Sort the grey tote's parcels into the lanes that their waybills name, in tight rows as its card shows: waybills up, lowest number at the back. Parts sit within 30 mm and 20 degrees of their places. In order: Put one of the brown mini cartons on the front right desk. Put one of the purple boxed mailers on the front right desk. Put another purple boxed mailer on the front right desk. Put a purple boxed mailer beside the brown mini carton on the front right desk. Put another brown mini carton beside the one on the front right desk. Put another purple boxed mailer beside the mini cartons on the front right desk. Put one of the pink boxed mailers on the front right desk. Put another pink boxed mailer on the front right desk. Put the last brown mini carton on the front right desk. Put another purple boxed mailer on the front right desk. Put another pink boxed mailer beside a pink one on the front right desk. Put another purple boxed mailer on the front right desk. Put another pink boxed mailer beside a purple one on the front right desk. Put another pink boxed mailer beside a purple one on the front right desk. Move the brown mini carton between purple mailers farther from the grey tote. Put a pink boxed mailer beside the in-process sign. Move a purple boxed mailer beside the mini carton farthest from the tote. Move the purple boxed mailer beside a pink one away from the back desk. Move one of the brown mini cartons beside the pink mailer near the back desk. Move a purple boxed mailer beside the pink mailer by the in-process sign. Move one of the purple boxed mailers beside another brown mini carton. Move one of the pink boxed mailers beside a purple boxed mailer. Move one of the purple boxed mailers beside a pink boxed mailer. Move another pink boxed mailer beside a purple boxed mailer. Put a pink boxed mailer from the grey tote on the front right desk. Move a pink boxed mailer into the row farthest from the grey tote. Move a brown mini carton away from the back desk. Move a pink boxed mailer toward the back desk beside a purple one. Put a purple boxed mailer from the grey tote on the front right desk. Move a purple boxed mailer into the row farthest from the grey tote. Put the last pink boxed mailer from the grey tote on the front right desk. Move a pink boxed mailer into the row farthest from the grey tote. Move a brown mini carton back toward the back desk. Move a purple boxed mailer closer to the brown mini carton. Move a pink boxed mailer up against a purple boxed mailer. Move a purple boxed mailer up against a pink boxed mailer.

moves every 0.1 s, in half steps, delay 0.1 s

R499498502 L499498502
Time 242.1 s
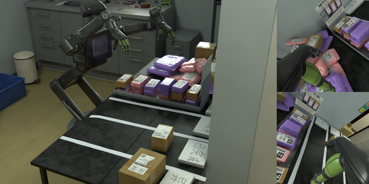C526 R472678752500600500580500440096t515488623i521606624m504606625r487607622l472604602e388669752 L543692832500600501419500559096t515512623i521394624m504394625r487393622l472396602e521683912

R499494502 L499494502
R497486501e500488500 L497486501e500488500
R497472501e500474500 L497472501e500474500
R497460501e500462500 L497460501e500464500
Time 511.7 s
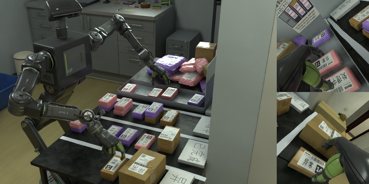C526 R468736572507600497590493457084t515497625i524596626m506596626r490541564l478540558e369670571 L526745763507600497408508538084t515502624i524403626m507404625r490460567l478461560e458651814

R497414501 L467548522500498500500
R498426499r500499502l501500501 L486530510
R500442500 L495510502
R498468499
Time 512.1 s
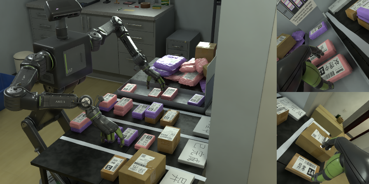C526 R468722572507600497590493457084t515497625i524596626m506596626r490540566l479540559e367664570 L523751765507600497407508537084t515502624i524403626m507404625r490460567l478461560e456654815

Rl500499501
hold
R498498499
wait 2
L500498500
L502498501
hold
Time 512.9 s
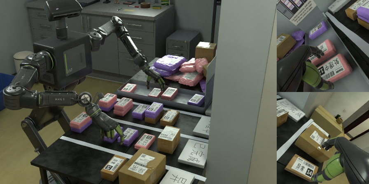C526 R468721572506600497590493457084t515497625i524596626m506596626r490540566l479539560e367664570 L523751765507600497407508537084t515502624i524403626m507404625r490460567l478461560e456654815

hold
hold
L496518501t500497500m500501500
L496538501t500491501i500503500m500504500r500500498l501500499
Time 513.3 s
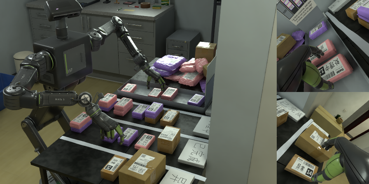C526 R468721572506600497590493457084t515497625i524596626m506596626r490540566l479539560e367664570 L523754765507600497407507537082t515501624i524404626m507404625r490460566l478461560e457655815

L497546501t500497500i500501500m500502500r500500499l501500500
L497540501t500491501i500504501m500505500r500499498l500500498
L497524501t500504500i500501500m500499500r500500501l500500501
Lr500500501l500500501
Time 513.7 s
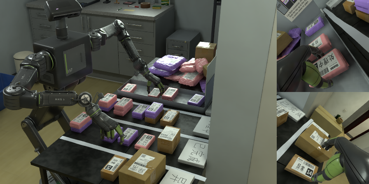C526 R468721572506600497590493457084t515497625i524596626m506596626r490540566l479539560e367664570 L523761765507600497407508537072t515494625i524407626m506408625r490460565l479461559e460660814

Lt500506499l500500501
L496496499
R498498499 Lt500498500i500503500m500505500
Lt500496500
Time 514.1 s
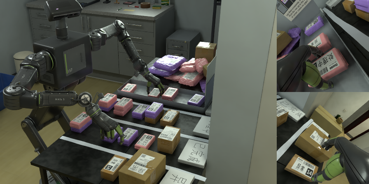C526 R468721572506600497590493457084t515497625i524596626m506596626r490540566l479539560e367664570 L523761765507600497407508537078t515500624i524407626m507407625r490460566l478461560e460660814

Lt500495500i500503500m500505500
Li500503500m500505500
Lt500496500i500503500m500501500
Lt500496500i500503500m500499500
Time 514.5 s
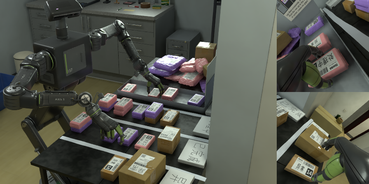C526 R468721572506600497590493457084t515497625i524596626m506596626r490540566l479539560e367664570 L523761765507600497407508537068t515495625i524411626m506412625r490460566l478461560e460660814

Lt500496500i500503500
Lt500501500i500503500
Lt500495500i500502500m500503500
Lt500482499i499508500m500510499r500500497l501500498
Lt502468495i499514499m499516497
Lt502466494i499516499m499516497r500500497l501500497
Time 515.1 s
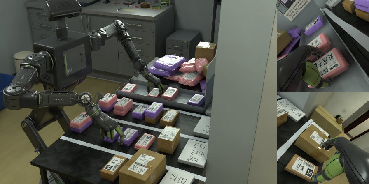C526 R468721572506600497590493457084t515497625i524596626m506596626r490540566l479539560e367664570 L523761765507600497407508537063t515491625i523413626m506413625r490460564l479461558e460660814

Lt502466493i499518498m500518497r500500497
Lm500518497r500500497l501500497
L498494499r500500497
L498470499t502466493r500500497l500500498
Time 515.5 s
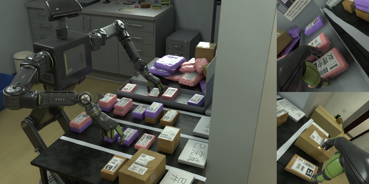C526 R468721572506600497590493457084t515497625i524596626m506596626r490540566l479539560e367664570 L523761765507600497407507537062t515491624i524414625m507414625r490460561l479461555e460660814

L501442498l500500498
L503418492r500499497l500500498
L508408477
L520426448l500499498
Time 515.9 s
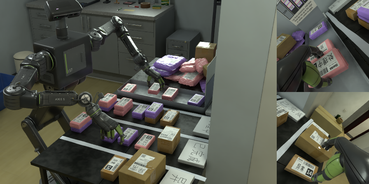C526 R468721572506600497590493457084t515497625i524596626m506596626r490540566l479539560e367664570 L524743762507600498407507537062t515491624i524414625m506414625r491460558l479460553e456651815

L534452421500502500500
L540466408r499499499
L543470407500502500500
L541470406r499499499l500499499
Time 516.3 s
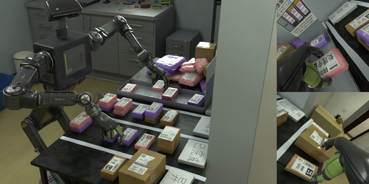C526 R468722572506600497590493457084t515497625i524596626m506596626r490540566l479539560e367664570 L533737743506600498408507539062t515491624i524414625m506414625r490459557l479459551e467654810

L540470408498502499500
L540476408
L539482406r500498499
L540490404501502498500
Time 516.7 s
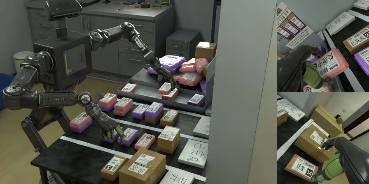C526 R468721572506600497590493457084t515497625i524596626m506596626r490540566l479539560e367664570 L541733725506600497408507539062t515491624i524414625m506414625r490458556l478459551e480664801

L541500406e564534431
L540512408498502499500e560530425
L540518408498502499500
L538524409501502498500
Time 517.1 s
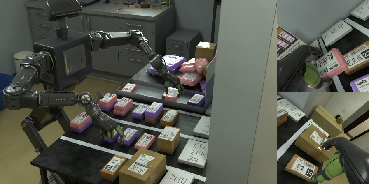C526 R468722572506600497590493457084t515497625i524596626m506596626r490540566l479539560e367664570 L552737702506600497409507541062t515491624i524414625m506414625r490457555l478459551e493671785

L538524409501502498500
L539526412
L538530414499502497500
L537538418499502497500e523528404
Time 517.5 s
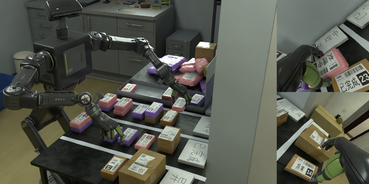C526 R468722572506600497590493457084t515497625i524596626m506596626r490540566l479539560e367664570 L560742685506600497410507542062t515491624i524414625m506414625r490457555l478459551e501679765

L532548426e516528406
L522554448
L511556474
L505534493
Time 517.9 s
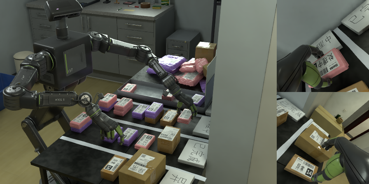C526 R468722572506600497590493457084t515497625i524596626m506596626r490540566l479539560e367664570 L565754673506600497410507543062t515491624i524414625m506414625r490457555l478459551e503685749

hold
hold
L499496502500502500500
hold
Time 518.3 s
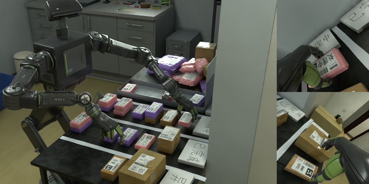C526 R468721572506600497590493457084t515497625i524596626m506596626r490540566l479539560e367664570 L565755673506600497410507543062t515491624i524414625m506414625r490457555l478459551e503686749

hold
L497512501
L495528502
L495534502
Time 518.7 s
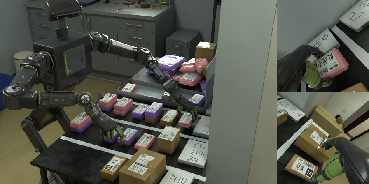C526 R468722572506600497590493457084t515497625i524596626m506596626r490540566l479539560e367664570 L565760673506600497410507543062t515491624i524414625m506414625r490457555l478459551e502687748

L497526503
L497512501
Lt503465493
hold
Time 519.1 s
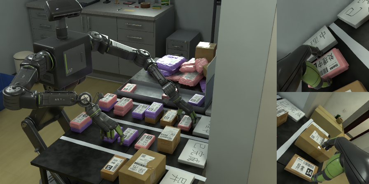C526 R467721572506600497590493457084t515497625i524596626m506596626r490540566l479539560e367664570 L565762673507600497410507543062t515491624i524414625m506414625r490457555l478459551e502689747

hold
R497506527 L499500504t502482499i499509500m500509499
R493516557e513502500 L499496504t499500500i500500501m500500501
R491524581e517510500 Lt500502500i500498500m500498500e503496499
R489528593e523518502 L497492503t500504500i500496500m500496500
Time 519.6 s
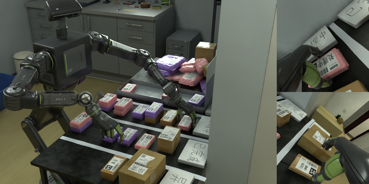C526 R467725582507600497590493457084t515497625i524596626m506596626r490540566l479539560e368665570 L565762673506600497410507544066t515493624i524413626m507413626r490457555l478459551e502689747

R489530600 L499472502t500511499i500490499m500490499r500501502l500501501
R487534599 L497450503t500512500i500488500m500488500r500502506l501502505
R487534599499500502500 L483428507t500507500i500495500m500494500r500501504l500501504
R487536599 L467420516t500501500r500503504l500501503
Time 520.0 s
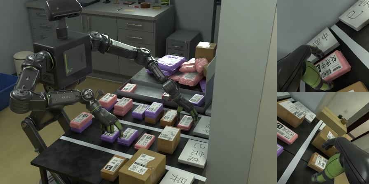C526 R464731601507600497590493457084t515497625i524596626m506596626r490540566l479539560e376671571 L564755673506600497410507543088t515504624i524401625m507402625r490458559l478460553e503684751

R489538600 L454420524t500498500m500502500r500501505l500501504
R490542596e564544522 L441426528
R489542593e566546529 L435430528l501500504
R487544593e563554537 L433434530r500500502
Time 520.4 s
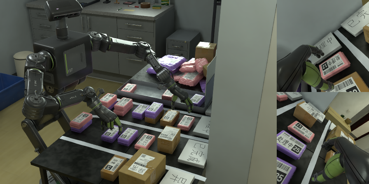C526 R462741625507600497590493457084t515497625i524596626m506596626r490540566l479539560e389681576 L552737679507600497410508543085t515503624i524404626m507403625r490460565l478461558e502678764

R489546593e563558543 L432436532
R490544590 L434440532
R490538577 L442448527e490474535
R491530563 L455458520e492474529
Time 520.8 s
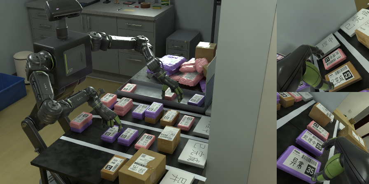C526 R460750644507600497590493457084t515497625i524596626m506596626r490540566l479539560e402693586 L539724686507600497410508543084t515503624i524404626m507403625r490460566l479461560e499672774

R495516534 L473476512e495488513
R497504509 Le499498504
hold
L497498497500500500500
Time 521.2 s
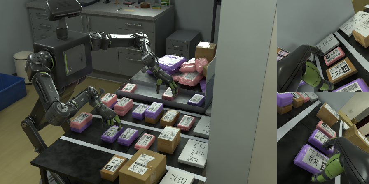C526 R459753648507600497590493457084t515497625i524596626m506596626r490540566l479539560e404696589 L536722687506600497410507543084t515503624i524404626m507403625r490460566l479461560e499670776

L496496499
R497502501t500501500m500501500
R498520499t500507501i500497501m500497500r500500499l500500499
R499538496t500502500i500498500r499500500l501500500
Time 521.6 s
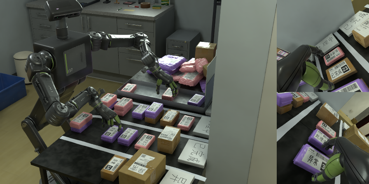C526 R460754648507600497590493457082t515499625i524596626m506596626r490540566l479539560e404697590 L536721687506600497410507543084t515503624i524404626m507403625r490460566l479461560e499670776

R498546493t500509501i500496501m500495500r500500499l500501499
R498540495500498500500t500499499i500500499m500500499r500500501l500500501e494510504
R499524497t500506500i500499500m500496499r500500499l500500499
Rt499496499i500501499m500501500r500500501l500500501
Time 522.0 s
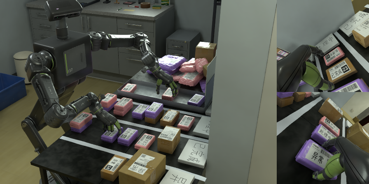C526 R460763647506600497590493458075t515503625i524593626m506592625r490540566l478539559e402700590 L536721687506600497410507543084t515503624i524404626m507403625r490460566l479461560e499670776

Rm500502500
Rt500495499
Rt500504500i500496500m500495500
Ri500495500m500495500
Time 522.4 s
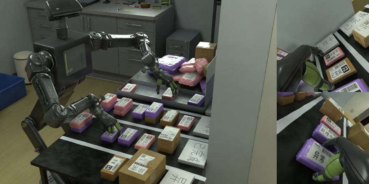C526 R460763647506600497590493458077t515501624i524593625m506593625r490540567l478539560e402700590 L536721687506600497410507543084t515503624i524404626m507403625r490460566l479461560e499670776

Rt500506500i500495500m500495500
Rt500504500i500496500m500499500
Rt500501500i500499500
Rt500512500i500494500m500494499r500500498l501500498
Rt501525498i499488500m500487498r500500497
Rt502535495i499483499m500483497l501500497
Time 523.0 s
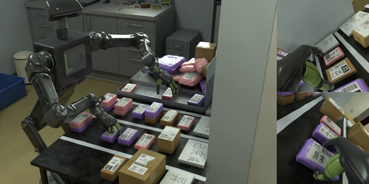C526 R460763647506600497590493458066t515507624i524588625m506588625r490540564l479539558e402700590 L536721687506600497410507543084t515503624i524404626m507403625r490460566l479461560e499670776

Rt502533495r500500497l501500497
Rt502535494i499481499m499482497r500500497
R498494499r500500497l501500498
R497472501r500500497l500500498
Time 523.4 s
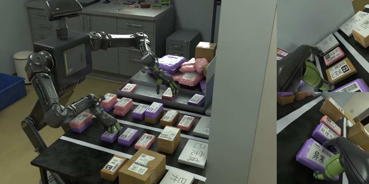C526 R460762647506600497590493458065t515507625i524587625m506587625r490540561l479539555e402700590 L536721687506600497410507543084t515503624i524404626m507403625r490460566l479461560e499670776

R497444497
R491430476r500501497l500500498e493460472
R485428451e473448457
R481444428r500501498l500501498e446444448
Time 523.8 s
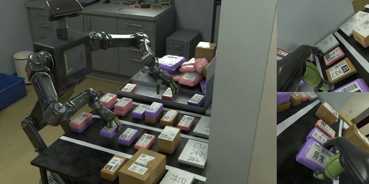C526 R458750642506600497590493458065t515507625i524587625m506587625r490540558l479539553e400692585 L536722687506600497410507543084t515503624i524404626m507403625r490460566l479461560e499670776

R475462413e423444446
R474476404r499501498e411446452
R475484402500502500500e406452461
R476498405r500501499l500501499e408460472
